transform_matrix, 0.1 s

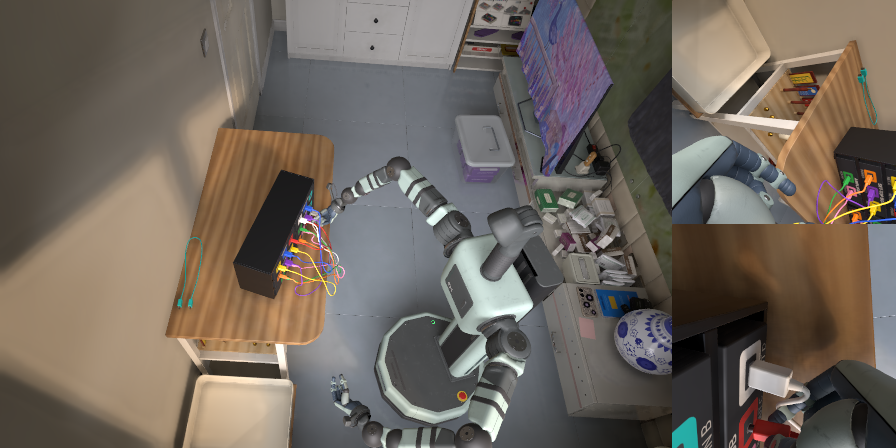R 476 -564 45, 97 20 -16, -14 -9 -99, 0, tips 7 33 102, 13 50 105, 6 38 53, -8 36 47. L 556 135 187, -1 -98 18, -50 16 85, 15, tips 12 -20 105, 13 -59 106, 6 -37 62, -8 -34 55. Base. Camera 733 476 1658, -18 -52 -83, -97 25 5
right matrix: 0.207 -0.140 0.968 0.476 -0.976 -0.092 0.196 -0.564 0.062 -0.986 -0.156 0.045; gripper: 0.000; thumb: 0.007 0.033 0.102; index: 0.013 0.050 0.105; middle: 0.006 0.038 0.053; ring: -0.008 0.036 0.047
left matrix: 0.868 -0.496 -0.008 0.556 0.080 0.157 -0.984 0.135 0.489 0.854 0.176 0.187; gripper: 0.015; thumb: 0.012 -0.020 0.105; index: 0.013 -0.059 0.106; middle: 0.006 -0.037 0.062; ring: -0.008 -0.034 0.055
base: 0.000 0.000 0.000

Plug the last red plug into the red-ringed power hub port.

right matrix: 0.208 -0.119 0.971 0.488 -0.976 -0.096 0.198 -0.563 0.070 -0.988 -0.137 0.051; thumb: 0.017 0.064 0.084; index: 0.021 0.016 0.084; ring: -0.008 0.036 0.048
left matrix: 0.869 -0.495 -0.008 0.557 0.081 0.158 -0.984 0.135 0.488 0.854 0.177 0.187; middle: 0.006 -0.037 0.063; ring: -0.008 -0.034 0.056
